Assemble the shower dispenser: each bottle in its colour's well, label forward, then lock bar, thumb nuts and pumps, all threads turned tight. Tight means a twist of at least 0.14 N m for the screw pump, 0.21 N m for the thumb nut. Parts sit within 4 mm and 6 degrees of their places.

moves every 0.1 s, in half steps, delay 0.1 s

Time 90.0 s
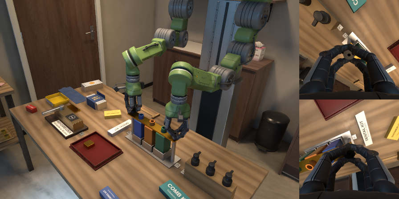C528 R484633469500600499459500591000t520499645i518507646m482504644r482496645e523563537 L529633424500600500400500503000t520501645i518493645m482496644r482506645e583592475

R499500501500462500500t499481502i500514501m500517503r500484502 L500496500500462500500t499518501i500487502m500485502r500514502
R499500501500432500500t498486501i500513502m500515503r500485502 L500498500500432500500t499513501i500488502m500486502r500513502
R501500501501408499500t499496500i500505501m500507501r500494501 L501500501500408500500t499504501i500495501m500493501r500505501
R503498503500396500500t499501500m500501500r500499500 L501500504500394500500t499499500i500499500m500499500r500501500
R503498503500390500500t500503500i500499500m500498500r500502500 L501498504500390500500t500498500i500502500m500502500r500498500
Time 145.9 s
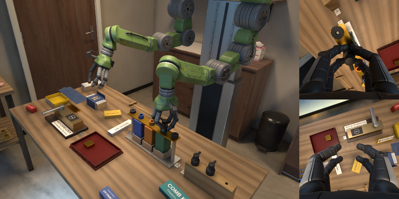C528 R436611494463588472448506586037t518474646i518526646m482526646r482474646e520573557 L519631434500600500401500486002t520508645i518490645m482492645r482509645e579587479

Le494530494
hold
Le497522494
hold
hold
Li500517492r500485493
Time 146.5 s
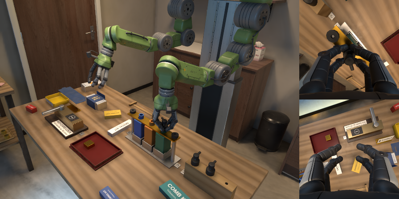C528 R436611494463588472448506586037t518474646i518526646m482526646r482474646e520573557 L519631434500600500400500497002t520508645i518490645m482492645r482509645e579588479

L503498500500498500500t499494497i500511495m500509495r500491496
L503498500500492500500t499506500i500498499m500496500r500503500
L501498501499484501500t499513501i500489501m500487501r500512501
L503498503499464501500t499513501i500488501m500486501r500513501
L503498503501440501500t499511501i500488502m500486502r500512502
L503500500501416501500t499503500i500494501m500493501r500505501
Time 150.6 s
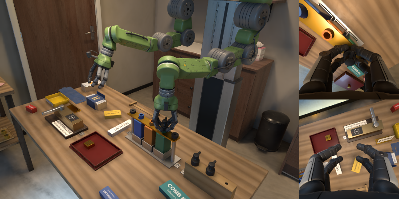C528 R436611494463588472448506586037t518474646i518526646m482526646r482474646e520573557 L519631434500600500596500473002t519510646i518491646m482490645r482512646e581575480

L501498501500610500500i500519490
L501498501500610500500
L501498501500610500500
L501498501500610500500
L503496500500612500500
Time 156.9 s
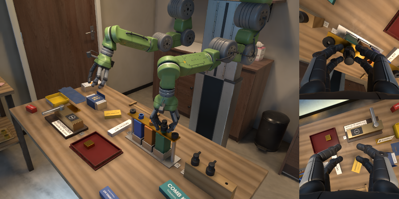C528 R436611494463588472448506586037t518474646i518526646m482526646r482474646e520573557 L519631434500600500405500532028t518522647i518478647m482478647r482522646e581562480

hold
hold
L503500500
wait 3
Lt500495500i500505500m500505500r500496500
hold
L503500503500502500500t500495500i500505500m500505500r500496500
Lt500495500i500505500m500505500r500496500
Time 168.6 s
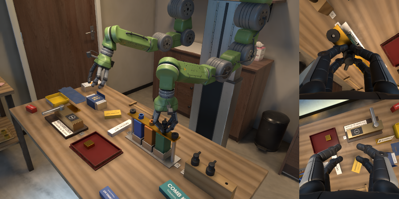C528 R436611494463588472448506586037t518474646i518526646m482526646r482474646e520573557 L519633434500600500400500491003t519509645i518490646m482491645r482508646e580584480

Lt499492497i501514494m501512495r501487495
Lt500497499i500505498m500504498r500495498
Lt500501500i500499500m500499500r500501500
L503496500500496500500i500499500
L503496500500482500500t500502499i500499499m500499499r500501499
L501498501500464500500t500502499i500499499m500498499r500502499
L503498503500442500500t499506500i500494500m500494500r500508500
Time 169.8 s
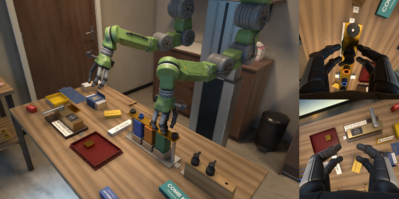C528 R436611494463588472448506586037t518474646i518526646m482526646r482474646e520573557 L519632435500600500446500416039t519527646i518472646m482473646r482529646e580580480

L501500501500390500500r500498500
L501500501500388500500
L503498500500388500500
L503498500500392500500
L498498493500400500500
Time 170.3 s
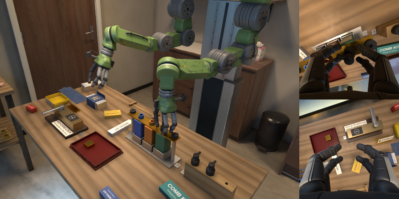C528 R436611494463588472448506586037t518474646i518526646m482526646r482474646e520573557 L519632434500600500546500411038t519527647i518473647m482473647r482527647e581575480

L494498486500412500500
L494498483500432500500
L494498483500452500500
L498498490499476501500
L500498497499492501500
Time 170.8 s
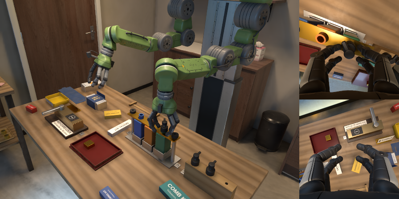C528 R436611494463588472448506586037t518474646i518526646m482526646r482474646e520573557 L517632430501600500590500457037t519527647i518473647m482473647r482527647e578570478

hold
L503498503
Lt500497500i500503500m500503500r500497500
L501498501500502500500t500491500i500509500m500508500r500492500
Lt500487500i500513500m500512500r500488500
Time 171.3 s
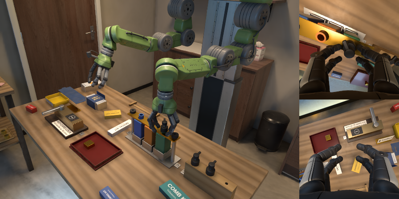C528 R436611494463588472448506586037t518474646i518526646m482526646r482474646e520573557 L517632430500600500591500458034t519525647i518474647m482474647r482526647e578570478

Lt500494500m500512500r500489500
Lt500493496i500512495m500509496r500491496
Lt500484492i500525488m500517491r500483491
L501500501500502500500t500476488i500533482m500523486r500476486
Li500531484m500518490r500482490
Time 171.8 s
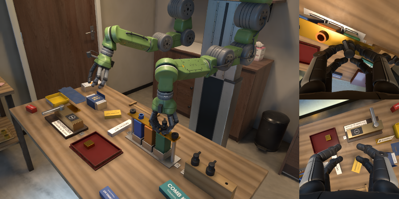C528 R436611494463588472448506586037t518474646i518526646m482526646r482474646e520573557 L517632430500600500590500457025t519521647i518479647m482493641r482507641e578570477

Lt500474489i500533484m500515493r500485493
L501498501500506500500t500475489
L501498501500512500500
L500496503500522500500
L499496504500530500500
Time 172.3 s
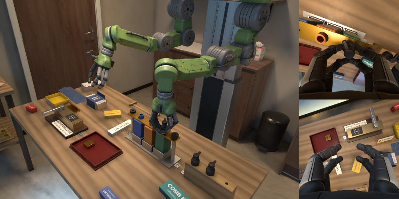C528 R436611494463588472448506586037t518474646i518526646m482526646r482474646e520573557 L517632430500600500587500451025t519520646i518479646m482495641r482505641e578570477

L496498504500532500500
L497498506500534500500
L500496506500534500500
L500496506500534500500
L497498506500534500500
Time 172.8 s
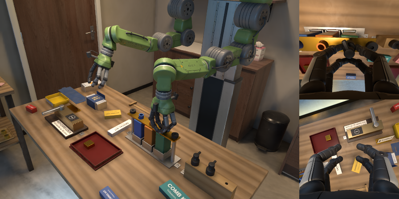C528 R436611494463588472448506586037t518474646i518526646m482526646r482474646e520573557 L516632431500600500568500427025t519520646i518479646m482495641r482505641e578571478

L497498506500534500500
L500496506500534500500
L500496506500534500500
L500498506500534500500
L502498507500532500500
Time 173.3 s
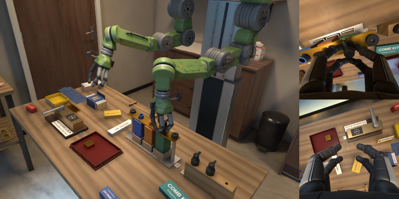C528 R436611494463588472448506586037t518474646i518526646m482526646r482474646e520573557 L515632432500600500542500409025t520520646i518479646m482495641r482505641e577573478

L501498504500520500500
L503498503500508500500
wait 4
Li501534484m500515492r500485492
Li501534484
Li501534484
Li502534484
Li502534484
Li502534484
Lt499487495i501518493m500508496r500492496
Lt500501500i500501500m500501500r500499500
Li500499500m500499500r500501500
Lt500501500i500499500m500499500r500501500
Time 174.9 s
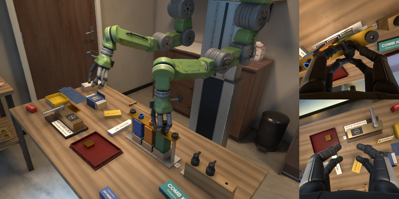C528 R436611494463588472448506586037t518474646i518526646m482526646r482474646e520573557 L515632433500600500531500405029t520522647i518478647m482493642r482507642e577573478

Lt500501500i500499500m500498500r500502500
Lt500502500i500498500m500498500r500502500
Lt499506499i500494499m500488502r500513502
Lt499506500i500495500m500485504r500515504
Lt499502500i500498500m500486504r500514504
Lm500491502r500509502
Lm500495501r500505501
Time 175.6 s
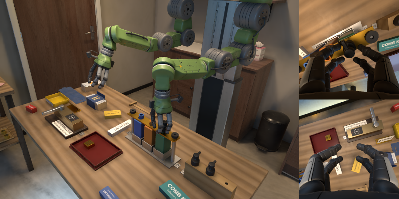C528 R436611494463588472448506586037t518474646i518526646m482526646r482474646e520573557 L515632433500600500531500405040t519528647i518472647m482479645r482521645e577573478

Lm500497501r500503501
hold
hold
L501476501t500501500i500499500m500498500r500502500
L503452500500496500500
L510434493499478501500e500474494
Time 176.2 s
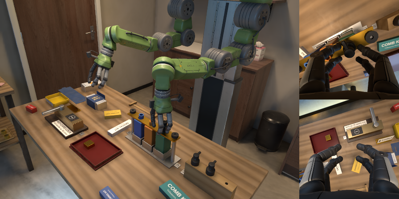C528 R436611494463588472448506586037t518474646i518526646m482526646r482474646e520573557 L515630433500600500531500405039t519527647i518473647m482473647r482527647e577573478

L521432484500454500500e504470490
Re497504497 L529454476500430500500
L534482468500416500500
L536500468501412501500
L536498468500410500500
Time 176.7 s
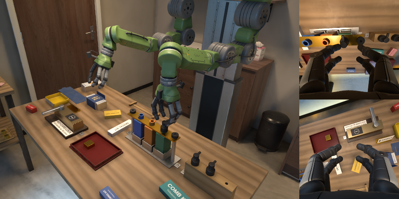C528 R436611494463588472448506586037t518474646i518526646m482526646r482474646e520573557 L520618428500600500572500430040t519528647i518472647m482472647r482528647e579566477

L536502468500410500500e511498489
L536504468500410500500e511502486
L536508471500410500500e511506486
L535510470500410500500e510506487
Re500494500 L536514468500410500500
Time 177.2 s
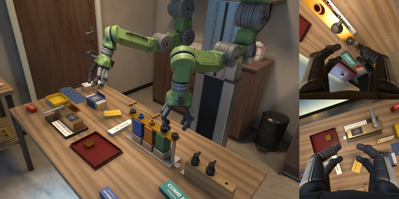C528 R436611494463588472448506585037t518474646i518526646m482526646r482474646e520573557 L529619419500600500600500507040t519528647i518472647m482472647r482528647e584565474

L536512468500410500500e508504486
L535514470499410499500e508512486
Re499498499 L535516470499410499500
L535510467500410500500e510502484
L535514470500410500500
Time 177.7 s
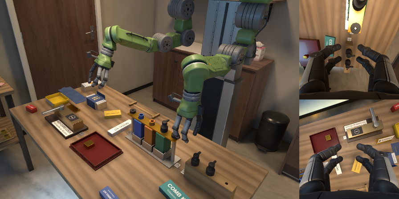C528 R436611494463588472448506586037t518474646i518526646m482526646r482474646e520573557 L538623410500600500560500580040t519528647i518472647m482472647r482528647e587566470

L536516471500410500500
L536510468497410500500
L535512470499410499500
L535512470500410500500
L539514466499414501500
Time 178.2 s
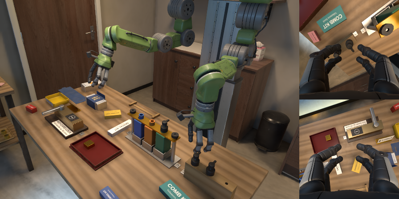C528 R436611494463588472448506585037t518474646i518526646m482526646r482474646e520574557 L548627401500600500479500598040t519528647i518472647m482472647r482528647e590565466

L541516464499424499500
L539516466499448499500
L536514471499472499500
L522506483499488501500
hold
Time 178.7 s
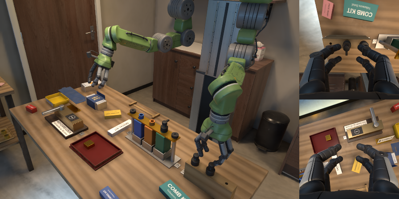C528 R436611494463588472448506586037t518474646i518526646m482526646r482474646e520574557 L558632392501600501429500570040t519528647i518472647m482472647r482528647e592563460

hold
hold
hold
L500500503
L500500503
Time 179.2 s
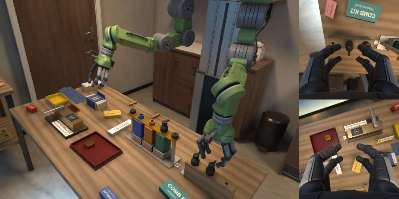C528 R436611494463588472448506586037t518474646i518526646m482526646r482474646e520574557 L559632391500600500428500569040t519528647i518472647m482472647r482528647e593563460

hold
L500498503
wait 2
L501514501t500497500i500503500m500503500r500497500
L501532501t500495500i500505500m500505500r500495500
L503548503i500505500m500505500r500495500
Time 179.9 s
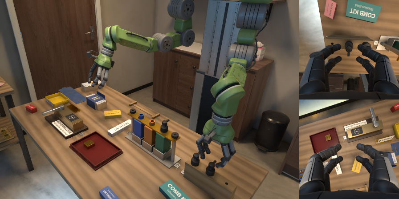C528 R436611494463588472448506586037t518474646i518526646m482526646r482474646e520574557 L558633391500600500428500569039t519528647i518472647m482472647r482528647e593564460

L501552501500502500500t500495500i500505500m500505500r500495500
L501548501t500495500i500505500m500505500r500495500
L500536503t500495500i500505500m500505500r500495500
L501522504t500495500i500505500m500505500r500495500
Lt500495500i500505500m500505500r500495500
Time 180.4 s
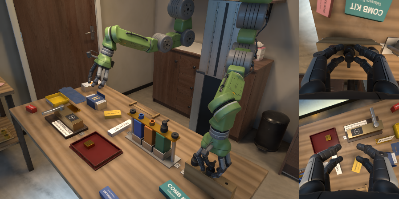C528 R436611494463588472448506586037t518474646i518526646m482526646r482474646e520574557 L558646391500600501428500570023t519519647i518480647m482480647r482520647e592569459

Lt500495500i500505500m500505500r500495500e502534507
Lt500495500i500505500m500505500r500495500
Lt500495500i500506500m500505500r500495500
Lt500495500i500506500m500505500r500495500
Lt500499499i500502499m500502499r500498499
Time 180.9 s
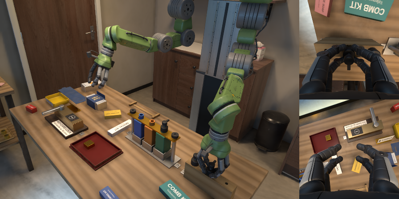C528 R436611494463588472448506586037t518474646i518526646m482526646r482474646e520574557 L559647391500600500428500570010t519512647i518486647m482486647r482514647e592572459

Lt500494497i500509496m500509496r500491496
Lt500489495i500516492m500516492r500484492
Lt499486493i500520490m500520490r500480490
L501494501t499491496i500514494m500514494r500486494
L501476501t499494497i500512495m500512495r500487495
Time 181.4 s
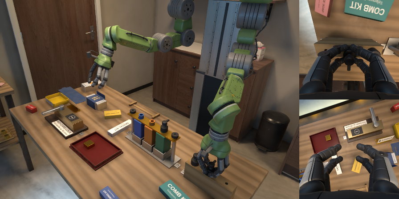C528 R436611494463588472448506586037t518474646i518526646m482526646r482474646e520574557 L558647391500600500428500570002t519508645i518490646m482489646r482511646e592572459

L500456503
L501430504
L501410504
L496398504500498500500t499492496i500514494m500514494r500485493
L485398510t499491496i500515493m500516493r500483492
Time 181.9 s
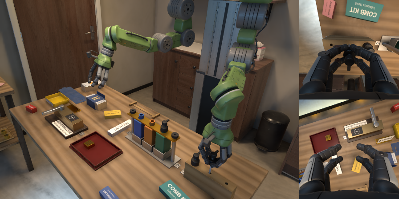C528 R436611494463588472448506586037t518474646i518526646m482526646r482474646e520574557 L558633391500600500428500570002t519509645i518490646m482489646r482512646e593566461

L459414522t499489495i500517492m500518492r500481491
L433434535
L414452542t499492496i500514493m500514493r500484493
L409464545t499494498i500511495m500511495r500487495
L407468547
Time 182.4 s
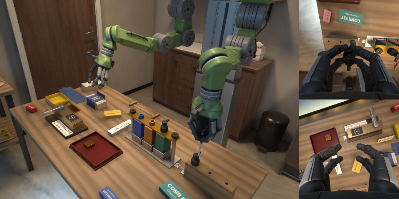C528 R436611494463588472448505586037t518474646i518526646m482526646r482474646e520574557 L545613397500600500428500569001t519508645i518491645m482490646r482511646e587555462

L410470549500500500500t499494497
L419470558
L427468569
L445468583
L456470594
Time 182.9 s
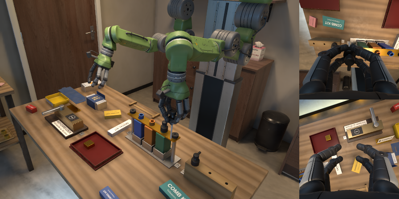C528 R436611494463588472448505586037t518474646i518526646m482526646r482474646e520574557 L520604414501600499428501569002t519509645i518491645m482490646r482512646e575550469

L463478598t499493497i500512495m500513495r500486494
L465488597t499491496i500514493m500515493r500484492
L467508591501502499500t499490495i500516492m500517492r500482491
L470528582t499489495i500517492r500481491
L478536563t499492496i500514493m500514493r500484493
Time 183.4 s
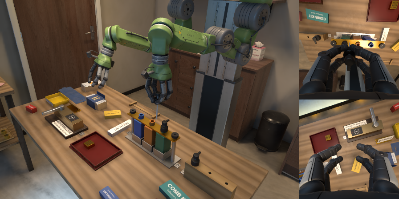C528 R436611494463588472448506586037t518474646i518526646m482526646r482474646e520574557 L510601437501600499428501569002t519508645i518491645m482490646r482511646e574551479

L486530540501500501500t499494497i500511495m500511495r500487495
L496516518
hold
hold
hold
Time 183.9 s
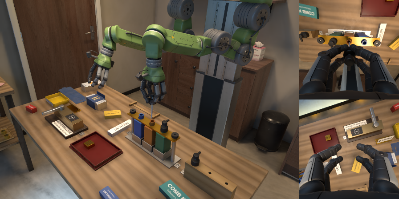C528 R436611494463588472448506586037t518474646i518526646m482526646r482474646e520574557 L506607447501600500428501570002t519509645i518491645m482490646r482512646e574554484

hold
hold
hold
L504500499
hold
hold
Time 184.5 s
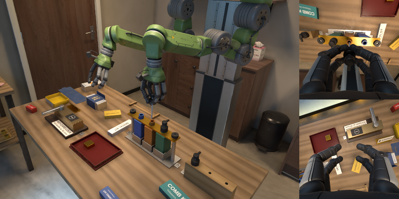C528 R436611494463588472448506586037t518474646i518526646m482526646r482474646e520574557 L506607446501600500428501570002t519509645i518491645m482490646r482512646e574554483

hold
L503518503
L503538503
L503550503
L503556503
L501558501500500503500
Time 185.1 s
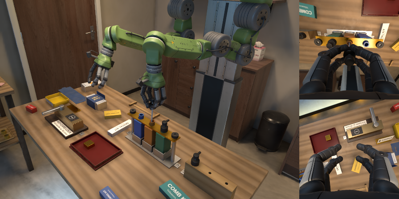C528 R436611494463588472448506586037t518474646i518526646m482526646r482474646e520574557 L507614447501600500428501570002t519509645i518491645m482490646r482512646e574557484

L504558501
L504548501t499493497i500512495m500513494r500486494
L503538500i500511495m500512495r500487494
L503526500
L503516500
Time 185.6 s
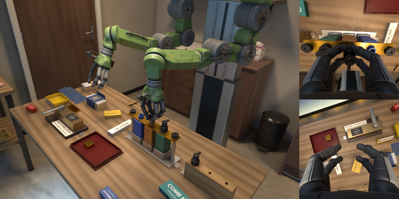C528 R436611494463588472448506586037t518474646i518526646m482526646r482474646e520574557 L507628447500600500428500570002t519509645i518491645m482490646r482512646e575564484

L501506501
hold
Lr500487495
Lt499492497i500513494m500514494r500485494
L503500500500502500500t499493497i500512495m500513495r500486495
L503500500500512500500t499491496i500514493m500515493r500484493
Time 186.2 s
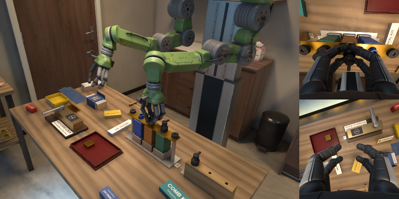C528 R436611494463588472448506586037t518474646i518526646m482526646r482474646e520574557 L506631447500600500428500570002t519509645i518490645m482490646r482511646e575565484

L501502501500524500500t499490495i500516492m500516492r500482492
L501502501499548501500i500517492m500517492r500481491
L503500503499570501500t499490495
L503500503500592500500
L501500501500606500500
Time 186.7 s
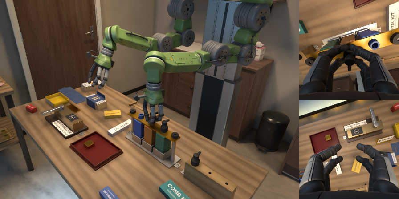C528 R436611494463588472448506586037t518474646i518526646m482526646r482474646e520574557 L507631447500600500464500593001t520508645i518491645m482491645r482511646e575567484

L500500500500610500500
L503500500500610500500
L501500501501610501500
L503500503501612501500
L504500501500612500500
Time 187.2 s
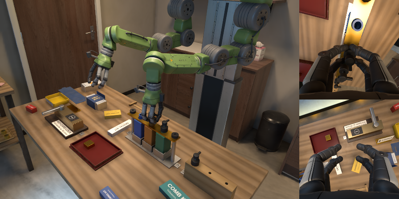C528 R436611494463588472448506586037t518474646i518526646m482526646r482474646e520574557 L506631447500600500561500579000t520507645i518491645m482492645r482511645e575571484

L503500500500610500500
L501500501500610500500
L503500500500612500500
L503500500500612500500
L503498500500610500500
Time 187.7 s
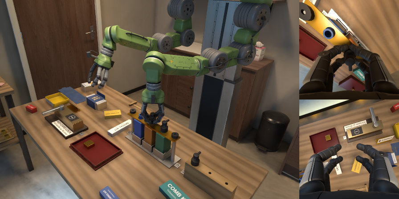C528 R436611494463588472448506586037t518474646i518526646m482526646r482474646e520574557 L506631447500600500599500487000t520507645i518491645m482492645r482511645e574575484

L503498500500610500500
L503498500500610500500
L504498499500612500500
L504498499500610500500
L503498500499610499500
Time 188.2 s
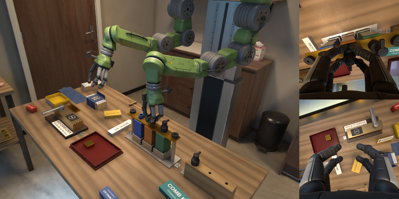C528 R436611494463588472448506586037t518474646i518526646m482526646r482474646e520574557 L506631447500600500539500408000t520507645i518491645m482492645r482510645e574579483

L503498500499610499500
L503498500500612500500
L503498500500612500500
L503498500500610500500
L503498500500610500500
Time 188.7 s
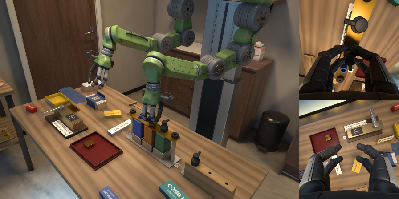C528 R436611494463588472448506586037t518474646i518526646m482526646r482474646e520574557 L507631447500600500440500420000t520507645i518491645m482492645r482510645e573583483

L503498500499610501500
L503498500499608501500
L503498500500594500500
L501498501500572500500
L501498501499540501500
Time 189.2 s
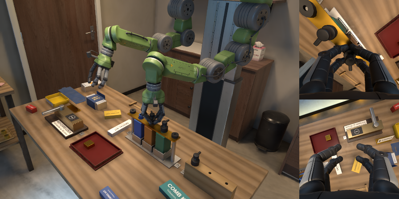C528 R436611494463588472448506586037t518474646i518526646m482526646r482474646e520574557 L507631447500600500400500501000t520507645i518491645m482492645r482511645e573586483

Lt498495498i500511495m500510496r500487495e490528496
Lt498494498i500512495m500511495e490526493
Lt498492497i500514494m500513494r500484494e489524494
Lt498494497i500512495m500510495r500487494
hold
Lr500488494
Lt499499499i500506497m500505498r500493497
L501498501500498500500t499508501i500496500m500495501r500503500
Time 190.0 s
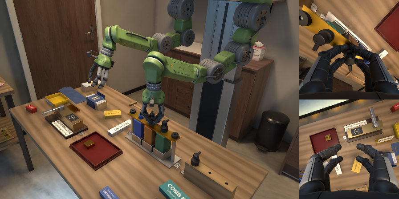C528 R436611494463588472448506586037t518474646i518526646m482526646r482474646e520574557 L507631447500600500401500512001t520508645i518490646m482491645r482511646e573587483

L501498501500492500500t499513501i500489501m500488501r500510501
L501498501500482500500t499514501i500488501m500487501r500511501
L503498500500464500500t498511501i500490501m500490501r500511501
L503498500500442500500t499504500i500496500r500504500
L503500500500420500500t499500500i500499500m500499500
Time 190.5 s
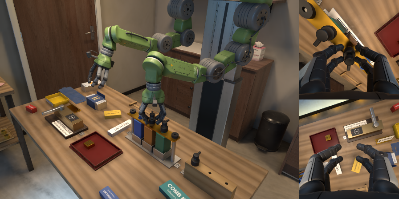C528 R436611494463588472448506586037t518474646i518526646m482526646r482474646e520574557 L507631447500600500400500491029t518523646i518478647m482478646r482523647e573586483

L501500501500404500500t500498500
L501498501500396500500
L504498501500394500500
L504498501500396500500
L501498501500396500500
